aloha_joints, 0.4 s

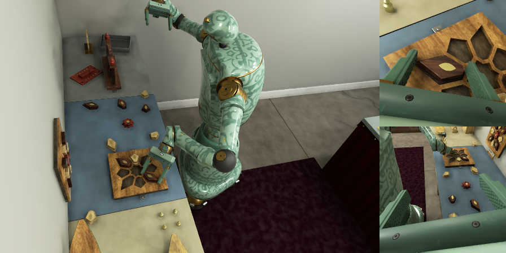R joints 66 62 -10 116 -75 100 -74, 396 -229 387, 0 92 -40, 97 10 23, 110. L joints 56 73 -76 129 52 -120 -24, 458 439 36, 48 65 -58, 80 -59 0, 78. Torso joints 242. Base. Camera 550 1148 1161, -20 -65 -73, -98 14 14
[0.979, 1.279, -1.319, 2.243, 0.905, -2.092, -0.418, 0.71, 1.156, 1.089, -0.179, 2.027, -1.303, 1.746, -1.289, 1.00, 0.242, 0.000, 0.000, 0.000]

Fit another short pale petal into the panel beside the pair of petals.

[0.991, 1.290, -1.304, 2.263, 0.934, -2.112, -0.421, 0.71, 1.156, 1.090, -0.178, 2.027, -1.302, 1.746, -1.289, 1.00, 0.243, 0.000, 0.000, 0.000]
